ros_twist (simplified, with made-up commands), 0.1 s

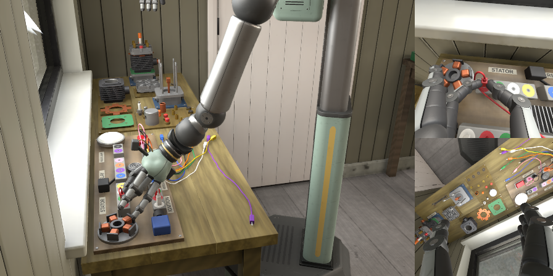R 546 39 454, 0 0 -100, 0 100 0, 126, tips 0 -75 145, 23 74 147, 0 74 147, -23 74 147. L 412 699 72, 65 39 -65, 49 -87 -3, 5, tips 0 13 144, 23 -83 143, 0 -10 145, -23 -77 146. Base. Camera -32 1587 686, 22 -88 -43, -97 -24 -1

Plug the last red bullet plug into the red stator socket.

right_twist: {linear: {x: 0.000, y: 0.000, z: 0.000}, angular: {x: 0.00, y: 0.00, z: 0.00}}
right_gripper: {position: 0.126}
right_thumb: {thumb_x: 0.000, thumb_y: 0.000, thumb_z: 0.000}
right_index: {index_x: 0.000, index_y: 0.000, index_z: 0.000}
right_middle: {middle_x: 0.000, middle_y: 0.000, middle_z: 0.000}
right_ring: {ring_x: 0.000, ring_y: 0.000, ring_z: 0.000}
left_twist: {linear: {x: 0.004, y: 0.000, z: -0.015}, angular: {x: 0.00, y: 0.00, z: 0.00}}
left_gripper: {position: 0.000}
left_thumb: {thumb_x: 0.000, thumb_y: 0.000, thumb_z: 0.000}
left_index: {index_x: 0.000, index_y: 0.000, index_z: 0.000}
left_middle: {middle_x: 0.000, middle_y: 0.000, middle_z: 0.000}
left_ring: {ring_x: 0.000, ring_y: 0.000, ring_z: 0.000}
cmd_vel: {linear: {x: 0.000, y: 0.000}, angular: {z: 0.00}}
